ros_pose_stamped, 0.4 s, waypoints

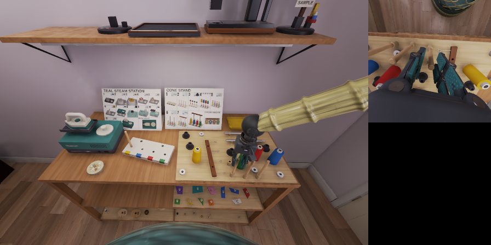R 544 -233 148, -1 0 -100, 20 98 0, 29. Base. Camera 135 5 743, 75 5 -66, 6 -100 0
pose: {position: {x: 0.5444, y: -0.2331, z: 0.1477}, orientation: {x: -0.100, y: -0.995, z: 0.000, w: 0.006}}
gripper: {position: 0.0290}
base: {forward: 0.0000, left: 0.0000, turn_left: 0.000}

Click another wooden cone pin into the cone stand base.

pose: {position: {x: 0.5441, y: -0.2329, z: 0.1485}, orientation: {x: -0.100, y: -0.995, z: 0.000, w: 0.006}}
gripper: {position: 0.0000}
